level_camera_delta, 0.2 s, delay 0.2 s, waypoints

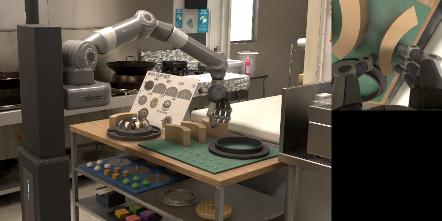R 249 540 2279, 2 100 3, 58 -4 82, 44, tips 0 -35 176, 30 33 178, 0 32 178, -30 33 178. Camera 632, 0 21 98, 100 -1 0

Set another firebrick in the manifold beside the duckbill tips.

R500469499499499500501t500500500i500500500m500500500r500500500
